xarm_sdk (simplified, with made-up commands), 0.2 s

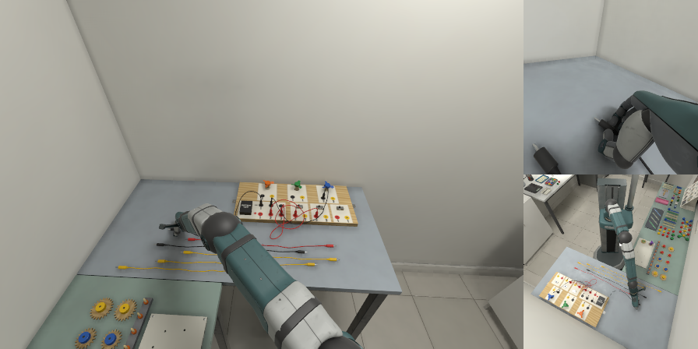R 788 248 -4, 9 41 -91, 97 -22 0, 1, tips 18 34 106, 18 57 107, 6 44 70. Base. Camera 19 141 873, 72 -29 -63, -37 -93 0
arm.set_servo_cartesian([787.7, 247.8, -4.2, 180.0, -25.0, 77.1])
arm.set_gripper_position(13)
arm.move_thumb(18.3, 34.1, 106.0)
arm.move_index(18.5, 57.4, 107.3)
arm.move_middle(6.5, 43.6, 70.4)
base.move(0.0, 0.0, 0.0)

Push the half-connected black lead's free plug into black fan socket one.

arm.set_servo_cartesian([787.5, 248.0, -4.5, 180.1, -25.0, 77.0])
arm.set_gripper_position(4)
arm.move_thumb(18.5, 44.8, 101.1)
arm.move_index(20.5, 47.9, 102.4)
arm.move_middle(6.5, 43.6, 67.4)
